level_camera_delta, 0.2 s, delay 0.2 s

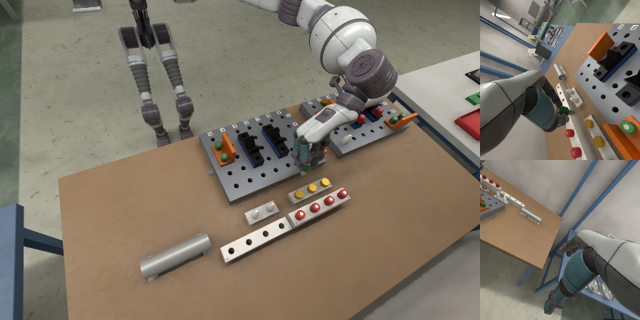R -575 359 439, 0 100 0, 38 0 -92, 119, tips 21 -14 152, 30 130 154, 6 130 155. L 233 493 303, 13 92 -38, 92 3 39, 7, tips 22 -39 153, 23 -78 154, 9 -56 79. Base. Camera 674, 7 85 52, 100 -9 0

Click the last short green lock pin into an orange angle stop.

R500499500500500500500t500500500 L558491586501522500493t502481495i503518494m500501501 B500500500
